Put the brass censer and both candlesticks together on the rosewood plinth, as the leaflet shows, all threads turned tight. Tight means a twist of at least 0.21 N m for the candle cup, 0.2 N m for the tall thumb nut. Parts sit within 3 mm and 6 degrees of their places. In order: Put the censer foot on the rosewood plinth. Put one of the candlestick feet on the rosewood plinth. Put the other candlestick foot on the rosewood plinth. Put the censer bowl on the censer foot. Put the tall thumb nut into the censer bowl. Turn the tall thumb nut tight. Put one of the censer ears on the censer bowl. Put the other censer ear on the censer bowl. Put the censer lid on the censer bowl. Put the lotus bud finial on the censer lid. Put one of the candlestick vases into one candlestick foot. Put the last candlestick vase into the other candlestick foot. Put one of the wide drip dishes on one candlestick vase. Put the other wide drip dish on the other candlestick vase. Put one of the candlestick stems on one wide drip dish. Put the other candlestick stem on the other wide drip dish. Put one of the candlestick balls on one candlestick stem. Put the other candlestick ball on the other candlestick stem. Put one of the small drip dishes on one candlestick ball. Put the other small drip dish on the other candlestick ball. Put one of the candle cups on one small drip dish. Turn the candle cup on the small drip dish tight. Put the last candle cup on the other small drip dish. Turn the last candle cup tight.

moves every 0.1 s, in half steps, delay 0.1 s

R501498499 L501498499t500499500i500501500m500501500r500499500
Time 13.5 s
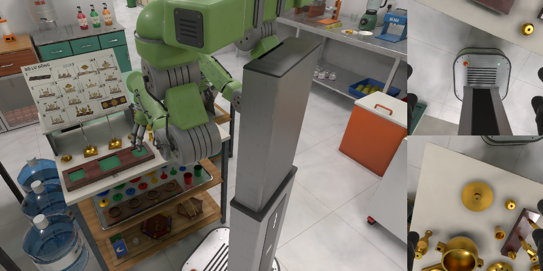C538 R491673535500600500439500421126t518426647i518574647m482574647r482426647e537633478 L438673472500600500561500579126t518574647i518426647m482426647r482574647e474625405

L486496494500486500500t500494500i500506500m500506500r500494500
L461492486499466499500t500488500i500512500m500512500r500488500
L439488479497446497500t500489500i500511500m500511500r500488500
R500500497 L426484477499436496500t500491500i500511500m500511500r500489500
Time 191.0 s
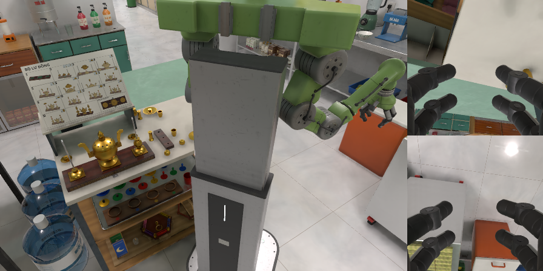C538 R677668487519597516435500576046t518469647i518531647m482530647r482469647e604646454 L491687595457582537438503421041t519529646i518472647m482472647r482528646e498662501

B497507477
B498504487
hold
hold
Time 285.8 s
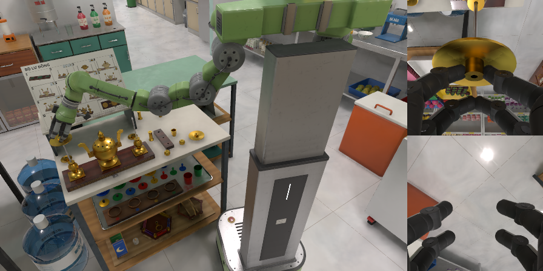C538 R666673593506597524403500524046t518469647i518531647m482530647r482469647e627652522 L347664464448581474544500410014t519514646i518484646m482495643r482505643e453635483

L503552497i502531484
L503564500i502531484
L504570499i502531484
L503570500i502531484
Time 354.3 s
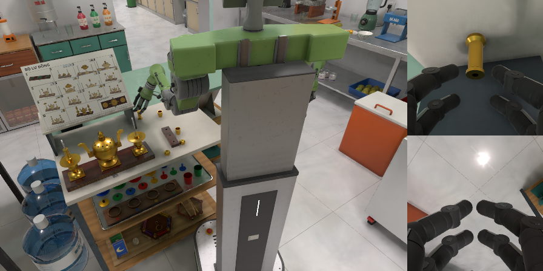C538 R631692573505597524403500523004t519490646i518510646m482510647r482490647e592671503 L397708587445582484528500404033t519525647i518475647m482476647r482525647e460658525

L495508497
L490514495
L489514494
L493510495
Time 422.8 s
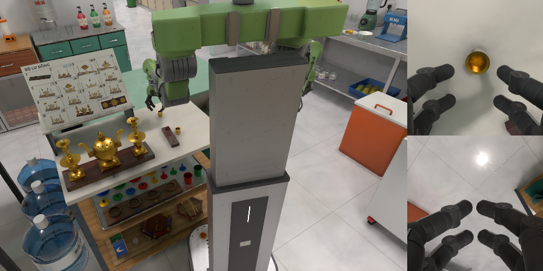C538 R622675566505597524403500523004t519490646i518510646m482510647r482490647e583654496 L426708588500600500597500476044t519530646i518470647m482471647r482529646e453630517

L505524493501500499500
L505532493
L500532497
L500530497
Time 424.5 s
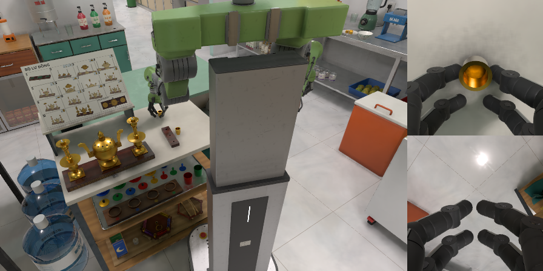C538 R622675566505597524403500523004t519490646i518510646m482510647r482490647e583654496 L426719588500600500597500476026t519521647i518479647m482483646r482517646e452633518

Lt500487494i500519492m500515493r500485493
Lt500485494i500520492m500512495r500488495
Lt500485495m500507498r500494498
hold
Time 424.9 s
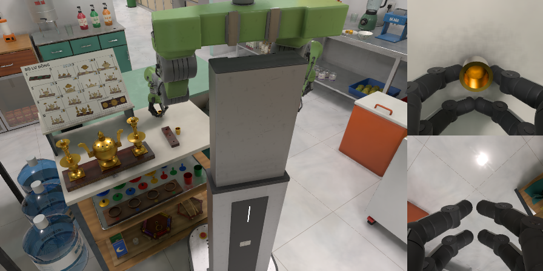C538 R622675567505597524403500523004t519490646i518510646m482510647r482490647e583654496 L426719588500600500597500476023t519520646i518481646m482494641r482506641e452634518

Lr500494498
hold
L500494497500498500500
L500472494500490500500
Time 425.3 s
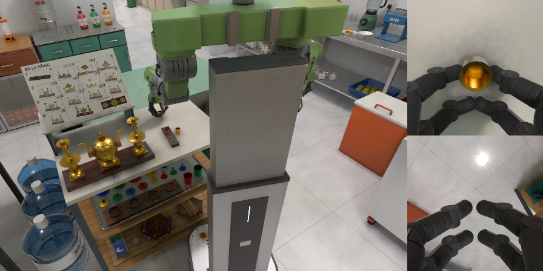C538 R622675566505597524403500523004t519490646i518510646m482510647r482490647e583654496 L426719588500600500597500476023t519520646i518481646m482494642r482506642e452633518

L501450489500480500500
L497440470500460500500
L494444452500442500500
L493454442500430500500
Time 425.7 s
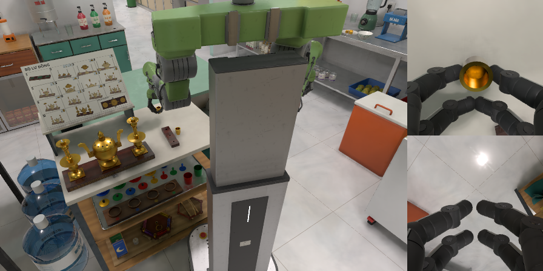C538 R622675567505597524403500523004t519490646i518510646m482510647r482490647e583654496 L426709584500600500600500497023t519520646i518481646m482494642r482506642e453634514

L492460440499426499500
L492464440499426499500
L492464440499426499500
L491466439497426500500
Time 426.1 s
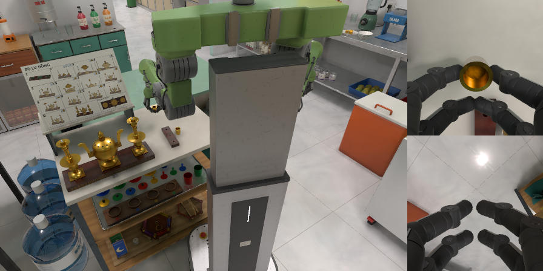C538 R622675566505597524403500523004t519490646i518510646m482510647r482490647e583654496 L425700571500600501585499552023t519520646i518481646m482494642r482506642e456638499

L489468437497426500500
L485468438500426500500
L482468438500426500500
L481468439499426499500
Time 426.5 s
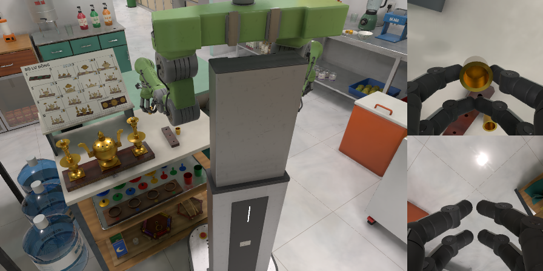C538 R622675567505597524403500523004t519490646i518510646m482510647r482490647e583654496 L423694560500600502554499584023t519520646i518481646m482494642r482506642e458639492

L478470442497426500500
L476470443497426500500
L475472448499426499500
L473472449499426499500
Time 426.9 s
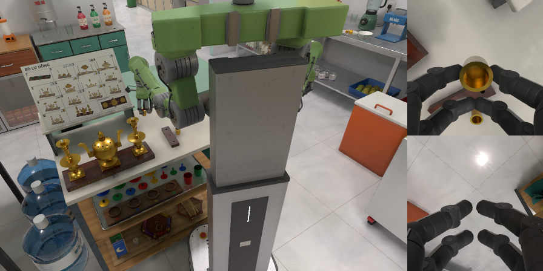C538 R622675566505597524403500523004t519490646i518510646m482510647r482490647e583654496 L419688548500600501505499600023t519520646i518481646m482494642r482506642e459640484

L473474452499428501500
L473474455499428501500
L471476456499428499500
L468474459499426499500
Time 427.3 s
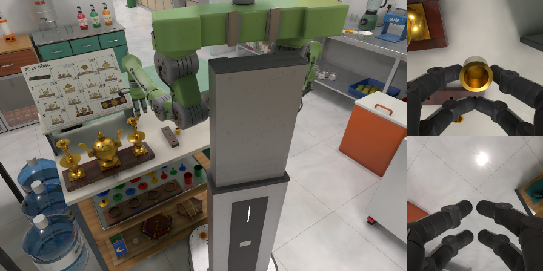C538 R622675566505597524403500523004t519490646i518510646m482510647r482490647e583654496 L414683539499600501454499589023t519520646i518481646m482494642r482506642e459640479

L466476458499428501500
L464478460499428501500
L463478461500428500500
L460478461500428500500e488488495
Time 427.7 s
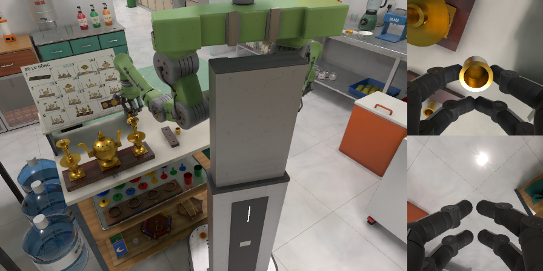C538 R622675566505597524403500523004t519490646i518510646m482510647r482490647e583654496 L407678531499600500416499554023t519520646i518481646m482494642r482506642e458640477

Re500500500 L461480460499428501500e489480494
L461480460499428501500e489484494
L463482461500428500500e483492496
L461480462500428500500
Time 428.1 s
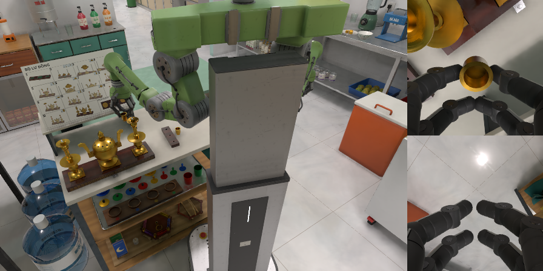C538 R622675566505597524403500523004t519490646i518510646m482510647r482490647e583654496 L399674523499600500400499505023t519520646i518481646m482494642r482506642e455637475

L463482461500428500500
Re500502500 L463484461499428501500i500519493e483486496
L463484461499428501500e482488498
Re501502501 L463484461500428500500e482484495
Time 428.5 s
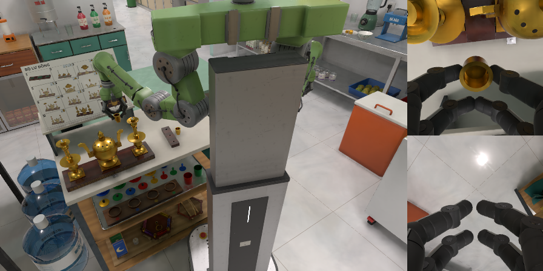C538 R622675566506597524403500523004t519490646i518510646m482510647r482490647e583655496 L390670514499600499414499449023t519519646i518481646m482494642r482506642e451635474

L463486461500428500500
L463486461499428501500
L463488461499428501500
L464488460500428500500
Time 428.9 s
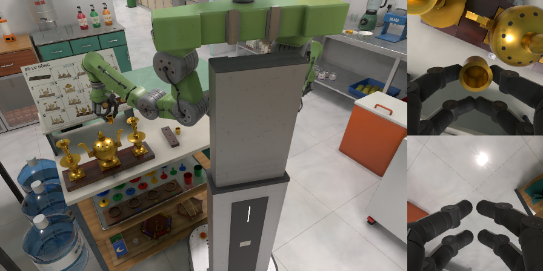C538 R622675566505597524403500523004t519490646i518510646m482510647r482490647e583655497 L384668507499600499446499416023t519519646i518481646m482494642r482506642e448634473

L466486458500428500500
L466484458499428501500
L466484458499428501500
L464484457499428501500
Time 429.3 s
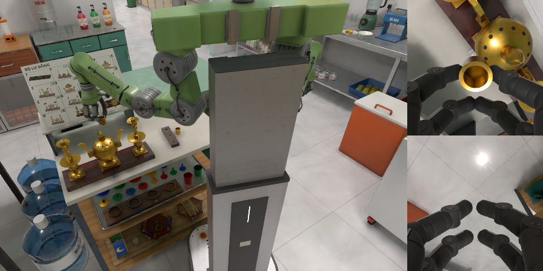C538 R622675566505597524403500523004t519490646i518510646m482510647r482490647e583655497 L376666498500600498494498400023t519519646i518481646m482494642r482506642e443631472

L464484457500428500500
L464482454500428500500
L465480451500428500500
L465478448499426501500
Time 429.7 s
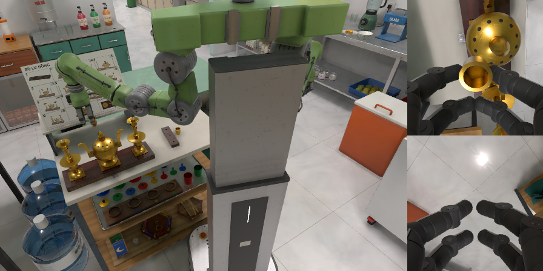C538 R622675566505597524403500523004t519490646i518510646m482510647r482490647e583655497 L369662489501600498544498410023t519519646i518481646m482494642r482506642e438627470

L466478450499426501500
L466476450499428501500
L468476449500428503500
L470476449501428501500
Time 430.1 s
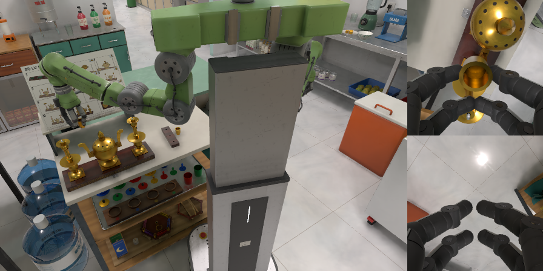C538 R622675566505597524403500523004t519490646i518510646m482510647r482490647e583655497 L362658479502600499583498445023t519519646i518481646m482494642r482506642e432623467

L470476449500428500500
L469476447500428500500
L469480447499428501500
L470492449499434501500
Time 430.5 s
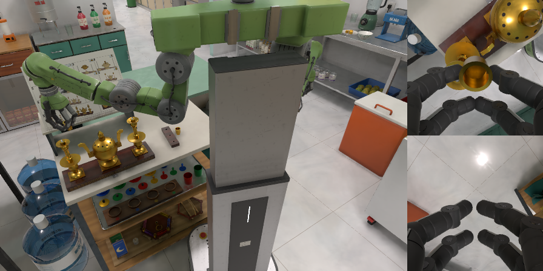C538 R621675566505597524403500523004t519490646i518510646m482510647r482490647e583655497 L355654468502600500600498493023t519519646i518481646m482494642r482506642e427618463

Re500502500 L473506452499446501500e480498480
L485524468501464501500e491510487
L497532487501482501500e502520493
L503524497e504518499
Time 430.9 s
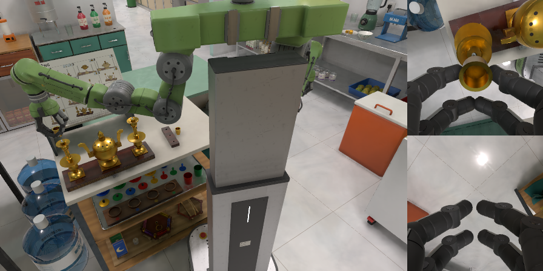C538 R621675566506597524403500523004t519490646i518510646m482510647r482490647e583655497 L351657461502600501596498527023t519519646i518481646m482494642r482506642e422617459

L503506500499498501500e503504500
hold
hold
hold
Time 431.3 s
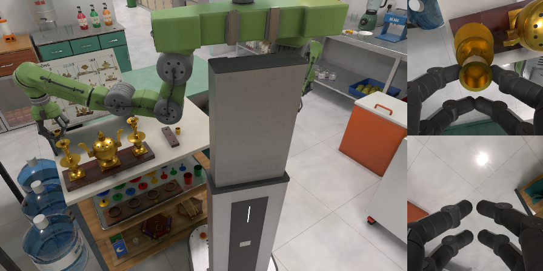C538 R621675566506597524403500523004t519490646i518510646m482510647r482490647e583655497 L351659461502600500596498529023t519519646i518481646m482494642r482506642e423619459

hold
L504498499
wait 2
L503496497
hold
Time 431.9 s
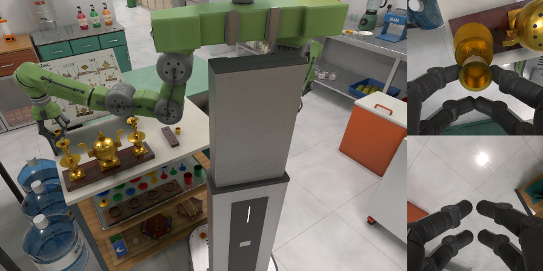C538 R621675566506597524403500523004t519490646i518510646m482510647r482490647e583655497 L351659461502600500596498529023t519519646i518481646m482494642r482506642e423619459

hold
L500504500503500500500
L499510501
L500512500e500504500
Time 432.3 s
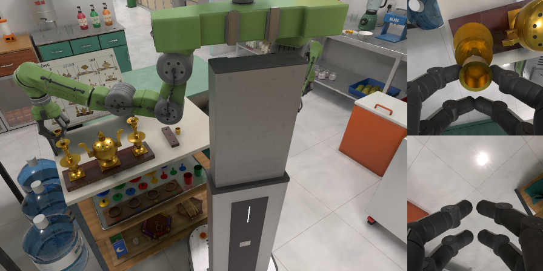C538 R621675566506597524403500523004t519490646i518510646m482510647r482490647e583655497 L351659461502600500596498529023t519519646i518481646m482494642r482506642e423620459

L501510499e503500500
L503508500e503502500
L501506499e503506500
L501504499t500485494i501519494e501506501
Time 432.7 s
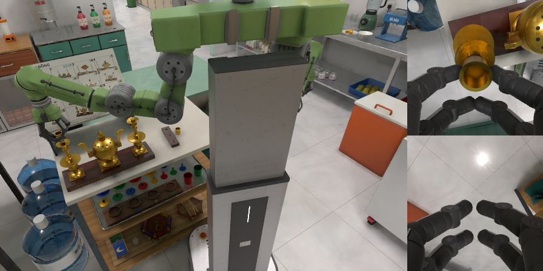C538 R621675566506597524403500523004t519490646i518510646m482510647r482490647e583655497 L351662461502600501596498529023t519519646i518481646m482494642r482506642e423621459

L503504497e501506499
L503502497e503504500
Li501520493e500500500
hold
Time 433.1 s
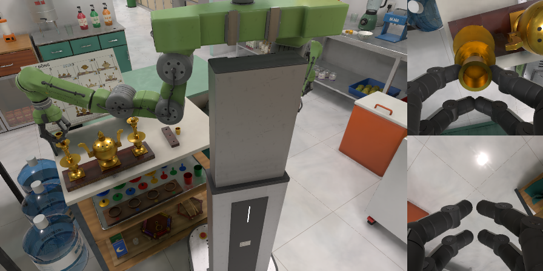C538 R621675566506597524403500523004t519490646i518510646m482510647r482490647e583655497 L351663461502600501596498529023t519519646i518480647m482494642r482506642e424621459

hold
L496500498499546501500t499486495i501519494m500505498r500495498
L489500499498594504500t499487495i501517494m500503498r500496498
L484500501500618503500t499488496i501517495m500502499r500497499
Re500502500 L486500502500616500500t500489496i501516495r500498499e491470502
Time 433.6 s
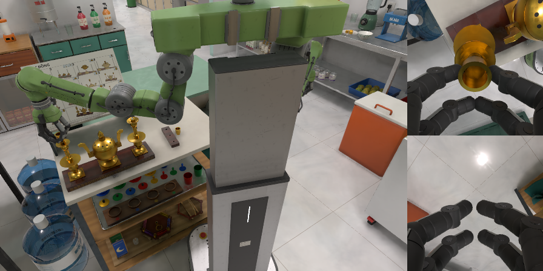C538 R621675566506597524403500523004t519490646i518510646m482510647r482490647e583655497 L349663461500600500599500487023t518519646i518480647m482494642r482506642e423619460

L487502506500618500500t500490496i501515495m500502499e490476504
Re500502500 L490502509500618500500i501515495m500501499r500499499e491488505
L492500512500618500500i501515495e491498505
L496500514500616500500i501515496m500501500r500499500e493502507
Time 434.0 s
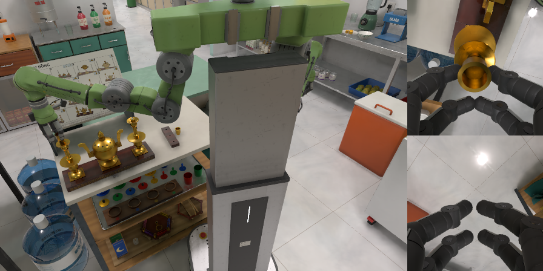C538 R621675566506597524403500523004t519490646i518510646m482510647r482490647e583655497 L346663463500600500565500424023t518518646i518479647m482493642r482507642e421616460

L501500516500618500500t500491497i501515496e497500508
L503500516500618500500i501515496e500500508
L507500517500618500500e504504507
L510502515501618499500e507504507
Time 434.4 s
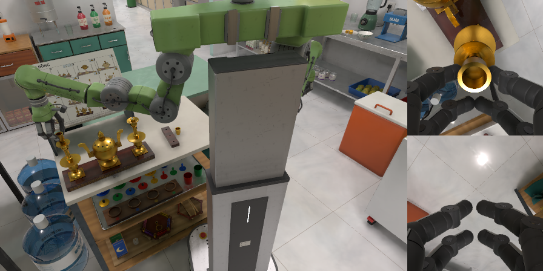C538 R621675566506597524403500523004t519490646i518510646m482510647r482490647e583655497 L345663466500600500488500401023t518519646i518479647m482493643r482507643e420615462

L516502512501618499500e510504505
L519500510500618500500e514506504
Re500502500 L519500507500616500500e517506504
L520502504500616500500e517504501
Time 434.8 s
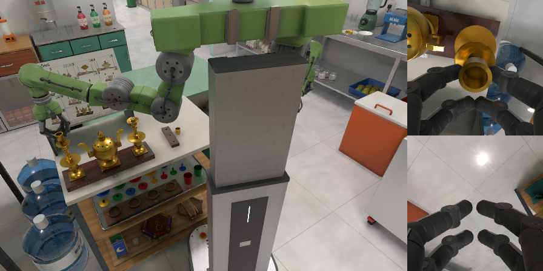C538 R621675566506597524403500523004t519490646i518510646m482510647r482490647e583655497 L347663469500600500418500443023t518519646i518480647m482493643r482507643e422616463

L521502500501618499500e517506498
L522500494501618499500e519508497
L520500490501618499500e517508495
L518502487500618500500e517508495
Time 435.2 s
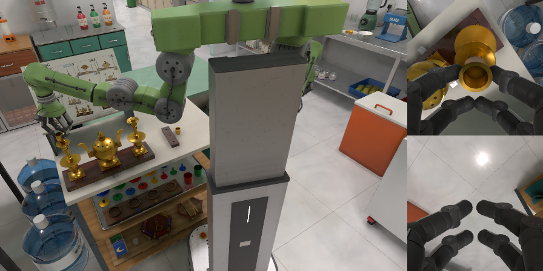C538 R622675566506597524403500523004t519490646i518510646m482510647r482490647e584656497 L350663470500600500403500523023t518520646i518480647m482493643r482507643e425617463

L516502485500616500500e514506495
L514500482500616500500e512506492
L511502479501618499500e506506492
L505502479501618499500t500492497i500510497m500501500r500499500e503502492
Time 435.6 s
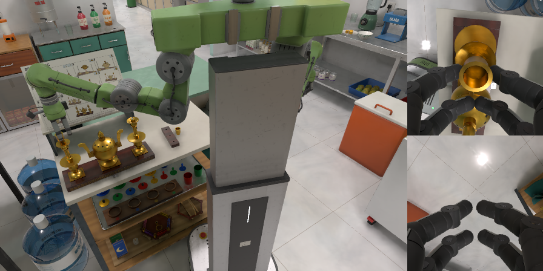C538 R622675566506597524403500523004t519490646i518510646m482510647r482490647e584656497 L353663468500600499452500588023t518520646i518481647m482493643r482507643e428618462

Re500502500 L503502479501616499500t500497499i500503499m500501500r500499500e500498492
Re500504500 L500502479500610500500t500501500i500499500m500499500r500501500e500492494
L499502487500570500500t500501500i500499500
L500500494500528500500t500502500i500498500m500498500r500502500
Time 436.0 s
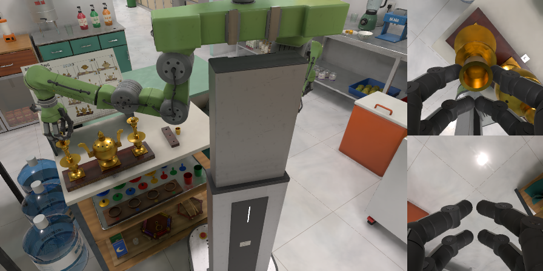C538 R622675566506597524403500523004t519490646i518510646m482510647r482490647e584656497 L354663464500600500531500595025t519521646i518480647m482493643r482507643e429617461

Lt500502500i500498500m500497500r500503500
Lt500505500i500494500m500491501r500509501
L503498497500500500500t500505500m500486503r500514503
Lt500502500i500497499m500487503r500513503
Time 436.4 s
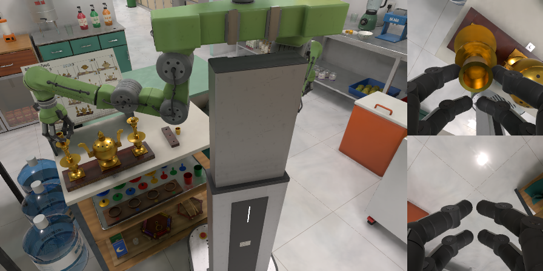C538 R621675566506597524403500523004t519490646i518510646m482510647r482490647e584656497 L354664464500600500543500590032t519524647i518477647m482489643r482511643e429617460

L501498499500496500500m500490502r500510502
L501496504500462500500
L503492513500416500500r500503501
L502494517500388500500
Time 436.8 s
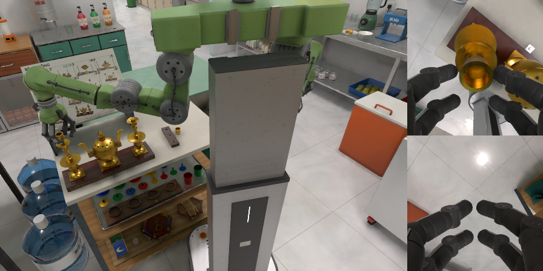C538 R622675566506597524403500523004t519490646i518510646m482510647r482490647e584656497 L354663464500600500534500594037t519526647i518474646m482475646r482524646e429617461

L499496517500380500500
L496498514500380500500m500499501
Re500502500 L494498514500380500500e490506506
L491500514500380500500e488498508
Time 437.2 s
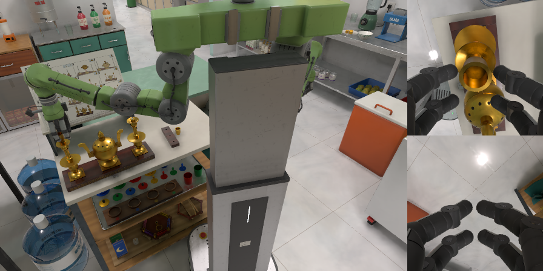C538 R622675566506597524403500523004t519490646i518510646m482510647r482490647e584656497 L353663468500600500455500589037t519526647i518474646m482474646r482526647e427621462

L487498509499380501500e487498506
L486498505499380501500e483502505
L484498501500380500500e481502503
L485498498500380500500e482500500
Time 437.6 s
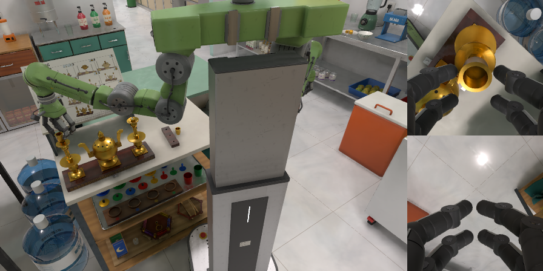C538 R622675566506597524403500523004t519490646i518510646m482510647r482490647e584656497 L350663470500600499403500524037t519526647i518474646m482473647r482526647e424621463

L483498493500380500500e483500499
L485498489499378501500e485502498
L488498487499378501500e489502497
L492498485499380501500e490502495
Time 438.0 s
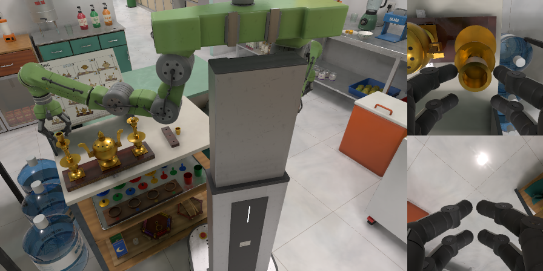C538 R621675566506597524403500523004t519490646i518510646m482510647r482490647e584657498 L347663469501600500418500443037t519526647i518474646m482473647r482526647e420621463

L494496484501380501500e493500493
Re500498500 L497498481501380501500e496502493
L500498479500380500500e499500493
L505498479500380500500e503500492
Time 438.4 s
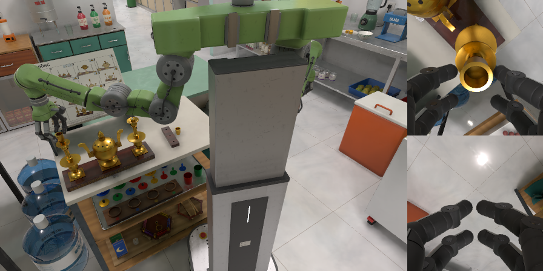C538 R621675566506597524403500523004t519490646i518510646m482510647r482490647e584657498 L345663466500600500490500401037t519526647i518474646m482473647r482526647e418622462

L508498479499380501500t500498500i500501500m500502500r500498500e507500493
L512498484499380501500i500503499m500504499r500497499e510502494
L515500487500384500500t500494498i500508498m500509497r500491497e512502495
L512498489500418500500t500497500i500503500m500504500r500497500e507502496
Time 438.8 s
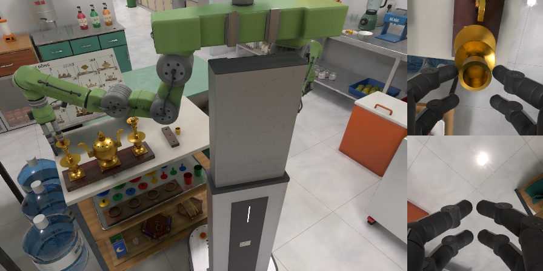C538 R621675566506597524403500523004t519490646i518510646m482510647r482490647e584656497 L346663463500600500568499427034t519525647i518475646m482475647r482525647e420622460

L507498493500464500500t500496500i500503501m500503501r500497501e503500497
L502498496500492500500t500497501i500497501m500502501r500498501
Lt500496500m500504500r500496500
Lt500499500i500502500m500501500r500499500
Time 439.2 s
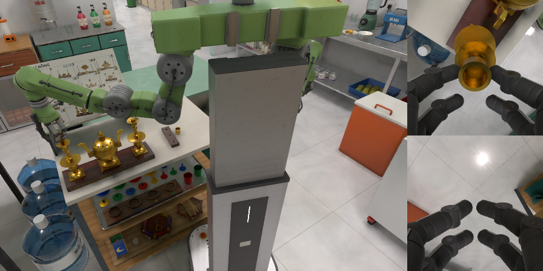C538 R622675566506597524403500523004t519490646i518510646m482510647r482490647e584656497 L347663462501600500590499456028t519521647i518477646m482481646r482519646e421622460

L501498499t500496498i500508498m500505498r500495498
Lt500493497i500513496m500510496r500491496
L500498500500504500500r500491497
L497498503500538500500t500492497i500511497m500507498
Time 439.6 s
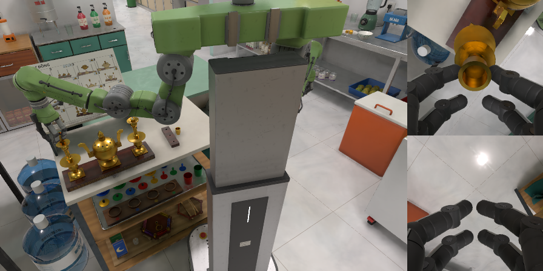C538 R621675566506597524403500523004t519490646i518510646m482510647r482490647e584656497 L347663462501600500590499456025t519520646i518479646m482488644r482512644e421622460

L493498507500584500500
L491498511501612501500t500491498i500512497r500498500
L494498514503618500500t500491497m500502499r500498499
L496498517501620499500
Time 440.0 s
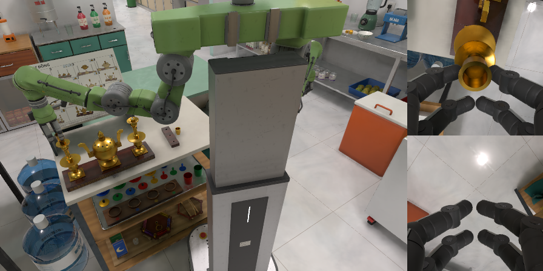C538 R621675566506597524403500523004t519490646i518510646m482510647r482490647e584656497 L346663463500600500558499419024t519519646i518479646m482493643r482509643e420619460

L500498518500622500500i500513496
L505498517500620500500e505492509
L509498516501618501500e507498507
L512498513500620500500e508502506
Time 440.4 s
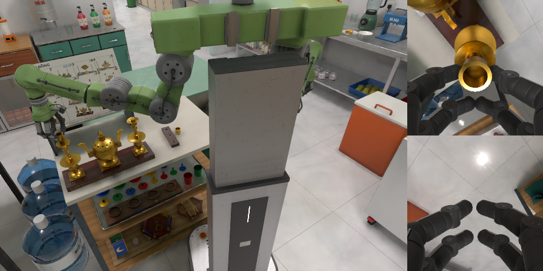C538 R621675566506597524403500523004t519490646i518510646m482510647r482490647e584656497 L345663467501600500478500403024t519519646i518479646m482493642r482508642e420615462

L516498512500620500500e512502505
L518498508501620499500e514502504
L520498504501620499500e514504501
L521498500500620500500e516506499
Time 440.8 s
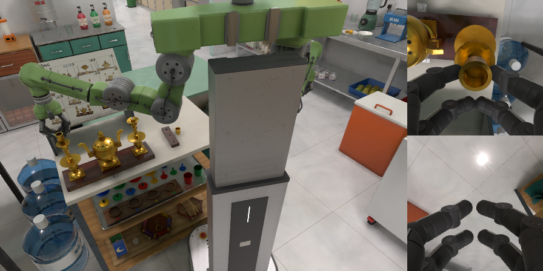C538 R621675566506597524403500523004t519490646i518510646m482510647r482490647e584656497 L347663470500600500412500453024t519520646i518480646m482493642r482508642e422616463

L521498497500620500500e518502500
L520498493501620499500e516502497
L519498488501620499500e514504495
L516498485500620500500e513508494
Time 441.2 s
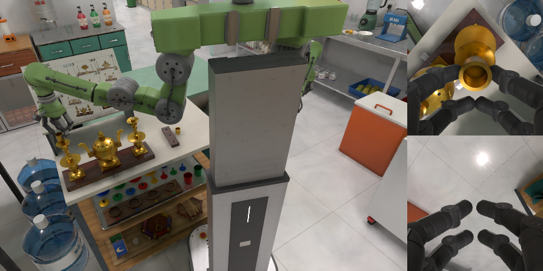C538 R621675566506597524403500523004t519490646i518510646m482510647r482490647e584656497 L351663470500600500407500536024t519520646i518480646m482493642r482508642e426616463

L515498484500620500500e512508495
L511498482500620500500e507506493
L507498481501620499500t500492498i500510497m500501500r500499500e505500493
L503498479500620500500t500497499i500504499e500496494
